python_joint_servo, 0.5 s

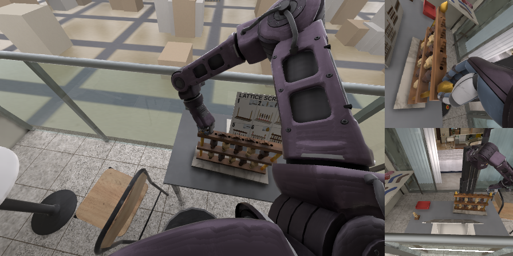R joints 114 21 -138 98 127 -81 -159, 415 -142 283, 6 5 -100, -85 -52 -8, 21, tips 14 22 104, 20 55 106, 5 56 106, -9 36 47, -18 35 43. Torso joints 812. Base. Head -15 54. Camera 122 -21 723, 56 -15 -81, -25 -97 0
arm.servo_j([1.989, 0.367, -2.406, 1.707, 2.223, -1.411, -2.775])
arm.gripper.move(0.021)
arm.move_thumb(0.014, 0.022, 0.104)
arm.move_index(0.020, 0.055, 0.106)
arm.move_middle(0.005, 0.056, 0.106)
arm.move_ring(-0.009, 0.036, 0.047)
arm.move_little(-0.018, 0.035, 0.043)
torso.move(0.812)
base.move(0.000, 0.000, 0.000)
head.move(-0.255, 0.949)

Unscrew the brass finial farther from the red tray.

arm.servo_j([2.013, 0.338, -2.421, 1.732, 2.194, -1.410, -2.841])
arm.gripper.move(0.005)
arm.move_thumb(0.013, 0.042, 0.098)
arm.move_index(0.019, 0.044, 0.102)
arm.move_middle(0.005, 0.043, 0.101)
arm.move_ring(-0.009, 0.037, 0.046)
torso.move(0.813)
